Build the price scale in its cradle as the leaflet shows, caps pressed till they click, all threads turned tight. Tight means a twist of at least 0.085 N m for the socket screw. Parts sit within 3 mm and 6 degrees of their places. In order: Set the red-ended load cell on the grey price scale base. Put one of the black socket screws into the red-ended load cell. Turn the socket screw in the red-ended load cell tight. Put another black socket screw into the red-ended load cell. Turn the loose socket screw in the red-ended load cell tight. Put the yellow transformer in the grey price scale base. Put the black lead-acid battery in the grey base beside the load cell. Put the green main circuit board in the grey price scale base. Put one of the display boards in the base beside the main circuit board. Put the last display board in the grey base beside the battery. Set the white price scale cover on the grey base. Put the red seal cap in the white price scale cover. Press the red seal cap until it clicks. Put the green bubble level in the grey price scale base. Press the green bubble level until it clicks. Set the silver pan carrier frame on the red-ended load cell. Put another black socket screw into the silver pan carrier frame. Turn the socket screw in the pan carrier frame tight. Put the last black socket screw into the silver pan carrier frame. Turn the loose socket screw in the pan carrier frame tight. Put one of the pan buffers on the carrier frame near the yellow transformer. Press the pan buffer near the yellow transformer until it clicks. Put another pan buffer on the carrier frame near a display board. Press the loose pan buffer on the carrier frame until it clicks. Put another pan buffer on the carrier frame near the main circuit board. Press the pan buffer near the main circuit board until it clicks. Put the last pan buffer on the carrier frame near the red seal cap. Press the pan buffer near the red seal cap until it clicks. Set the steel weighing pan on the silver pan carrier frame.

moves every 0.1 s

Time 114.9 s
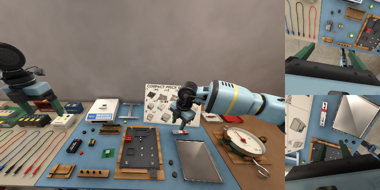C533 R548609336500600500549500413043e609549292 L404568319500600501600500497110e371506250

R524536526501517500500
R525537526501518500500
R524537525500518500500
R523536525500517500500
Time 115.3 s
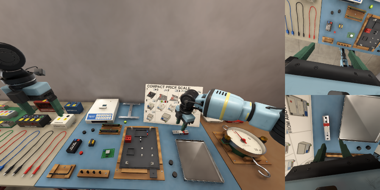C533 R559625347500600499525499403043e608557292 L404568319500600501600500497110e371506250

R521536522500515500500
R517534518501512500500
R510527511501507500500
R504519504501503500500
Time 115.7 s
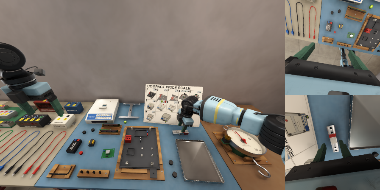C533 R566641355500600500507499400043e605564293 L404568319500600501600500497110e371506250

R500510501
hold
hold
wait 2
R500503498
